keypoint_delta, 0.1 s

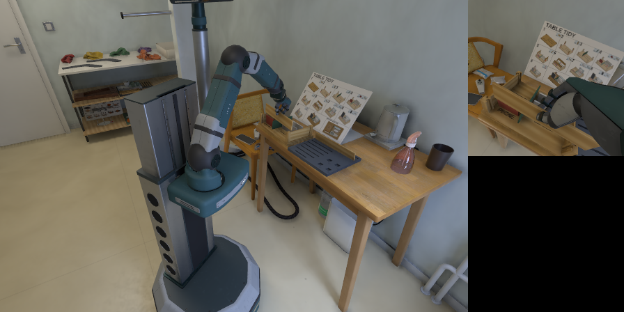R 232 580 1281, -21 93 31, 89 5 45, 1, tips 15 39 124, 23 55 125, 6 55 125. Base. Camera 1475, -1 56 83, 100 2 0

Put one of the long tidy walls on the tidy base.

R491499508502501503494500499t501517493i498491496m500491496 B500500500
